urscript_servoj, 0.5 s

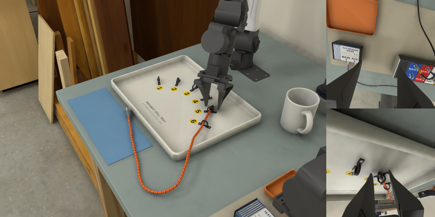R joints 30 -15 144 22 88 -3, 285 -166 859, 41 27 -87, -55 83 0, 34. L joints 0 25 74 82 89 1, 398 293 965, 0 -2 -100, 0 100 -2, 75. Camera 782 423 1472, -38 -67 -63, -86 51 -3
servoj([0.5265, -0.2621, 2.5086, 0.3842, 1.5405, -0.0536]) # right
rq_move(140) # right
servoj([0.0076, 0.4291, 1.2854, 1.4232, 1.5484, 0.0103]) # left
rq_move(0) # left

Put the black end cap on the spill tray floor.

servoj([0.5264, -0.2678, 2.5126, 0.3836, 1.5414, -0.0534]) # right
rq_move(255) # right
